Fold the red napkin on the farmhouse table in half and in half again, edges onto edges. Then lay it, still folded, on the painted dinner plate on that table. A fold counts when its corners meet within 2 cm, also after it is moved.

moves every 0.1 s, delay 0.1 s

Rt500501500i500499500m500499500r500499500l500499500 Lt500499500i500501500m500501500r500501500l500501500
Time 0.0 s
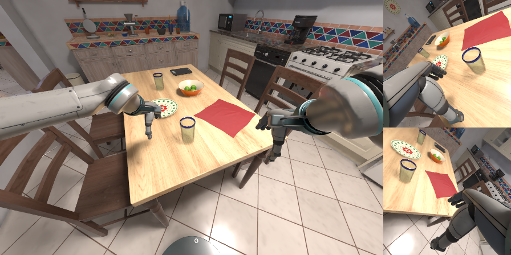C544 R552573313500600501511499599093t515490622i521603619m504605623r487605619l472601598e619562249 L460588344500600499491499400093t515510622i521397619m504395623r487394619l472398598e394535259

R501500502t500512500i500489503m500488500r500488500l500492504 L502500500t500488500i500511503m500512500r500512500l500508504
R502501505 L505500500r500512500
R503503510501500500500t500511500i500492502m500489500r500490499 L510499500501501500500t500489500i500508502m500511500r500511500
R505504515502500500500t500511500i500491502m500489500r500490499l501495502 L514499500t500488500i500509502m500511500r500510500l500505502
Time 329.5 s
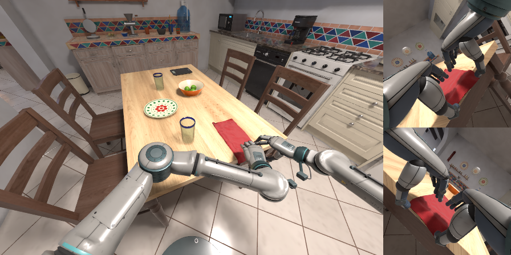C544 R580627341471588537446453569069t515505622i521590623m504590623r487590620l472590604e621579226 L565627334506588547490547413070t515495622i521410623m504410623r488410620l472409604e473583300

hold
R501507500503501502500t500498500i500502500m500502500r500502500l500502499 L499507499503500500500t500502500i500498500m500498500r500498500l500498499e502507499
R501515499506500505500 L499515498508500499500
R502521499510500508500t500498500 L498522497513500498500r500498500
R501524500512500510500 L497524498516500498500
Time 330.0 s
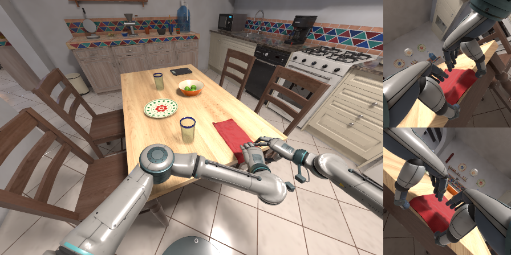C544 R581631341466584542448446566072t515504622i521591622m504592623r487592620l472592603e621583225 L565631334507584554490554417073t515496622i521409622m504409623r488408620l472408603e474585299

R500522503513500510500 L497522501516500498500e508512495
R498517507511500508500e499518509 L495516506513500499500e502518497
R495510514506500504500 L493510512507500499500e493519500
R492504518502500501500 L491504519503500500500e486515503
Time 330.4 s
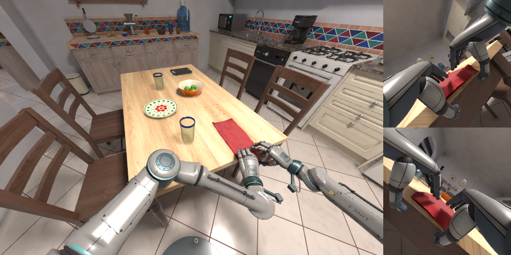C544 R579639344456570556457429555073t515503622i521591622m504592623r487592620l472592603e621591229 L562639336509570570491571430073t515497622i521409622m504408623r488408620l472408603e475591298

R492501517 L491501518501500500500e488511503
R495500512t500501500r500498500l500498501 L494499513t500499500r500502500l500502501
R498496505t500506500i500497501m500499500 L497496506t500495500i500503500m500501500
R501493500t500505500i500496501m500496500r500497500l500496501 L499492499t500496500i500504501m500504500r500503500l500504501
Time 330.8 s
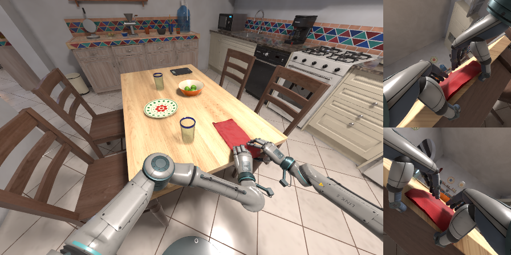C544 R577639350455570556457428555073t515504622i521591622m504592623r487591620l472591603e622589235 L560639342509569571492572431073t515496622i521409622m504408623r488409620l472409603e471594299

R502490497t500503500i500498500m500499500r500495500l500496501 L500490496i500502500m500502500r500503500
R502490495t500507500i500497501m500498500 L501490495t500494500i500504501m500503500r500505500l500504501
R502491496t500502500i500496500m500495500l500501500 L501491497t500497500m500504500l500499500
R501491498m500495500r500496500l500497501 L500491497i500504500m500505500r500504500l500503501
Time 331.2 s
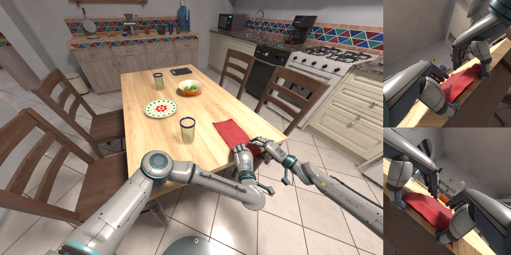C544 R578635349456570556457428555063t515510622i521587623m504589623r487586620l472587605e621590231 L560635341509569571492572431063t515491622i521413623m504412623r488413620l472413604e471591300

R501491499t500501500i500497500m500495500 L499491499t500499500m500505500r500504500l500504501
R500490500i500496500m500495500r500496500l500498501 L499491500t500498500m500505500r500504500l500502501
R500494500t500503500i500496500m500495500r500497500 L499494500t500497500i500503500m500504500r500504500l500499500
R500497501t500503500l500499500 L499497500t500497500i500504500l500499500
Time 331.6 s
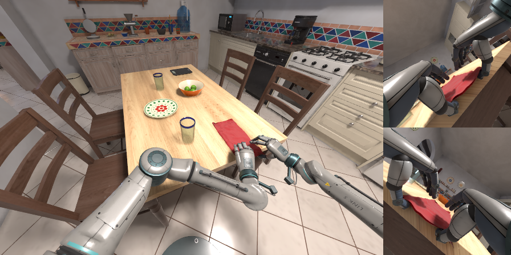C544 R578632349456570556457428555057t515511622i521583623m504583623r487583620l472585605e621589230 L559632341509569571492572431057t515489622i521416623m504417623r488417620l472415605e470589300

Rt500502500i500501500m500499500r500498500l500496501 Lt500497500l500503501
Rt500503499i500498500m500498499r500494500l500492502 Lt500497500i500501500m500502500r500505500l500508502
Rt500501500i500499500m500500499r500500499l500501500 Lt500499500m500501500r500500499l500503501
Rt500502500i500498500m500498500r500495500l500495501 Lt500497500i500502500m500502500r500505500l500506501
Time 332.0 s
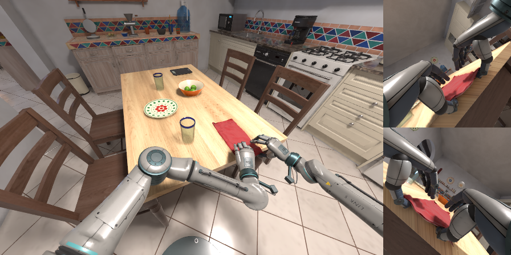C544 R578631349456570556457428555049t515515622i521580623m504579623r487578620l472580607e621589230 L559631341509569571492572431050t515485622i521420623m504420623r488422620l472419607e470589301

Rt500499500i500501500m500500501r500501500l501500500 Lt500501500i500499500m500501500r499500500l500501500
R500501500499500500500t500504499i500498500m500498500r500496500l500495501 L500501500499500500500t500496500i500502500m500502500r500504500l500504501
R500501500498500498500t500499500i500500499m500499500r500499500l500498500 L500501500497500500500t500497500i500504500m500504500r500501500l500501500
R501502499497500497500t500504500i500497500m500498500r500497500l500497501 L500502500495500501500i500504500r500502500
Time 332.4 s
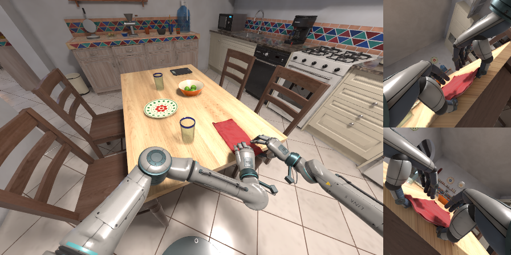C544 R578631349456570556457429555047t515517622i521579623m504578623r487576620l472578607e621589230 L559631341509570571492571430047t515483622i521421623m504422623r487424619l472422607e469589301

R500503499496500497500i500495500m500495500r500497500l500497500 L500502499495500501500t500497500i500505500m500505500r500503500l500503500
R500503499496500497500t500504500m500495500 L500502499496500500500t500496500i500505500m500504500
R501502499496500498500t500504500i500495500m500495500r500496500l500496500 L500503499496500500500t500496500i500506500m500505500r500505500l500504500
R501502499t500504500i500495500m500495500r500496500 L500502498497500500500t500496500i500505500m500504500l500503500
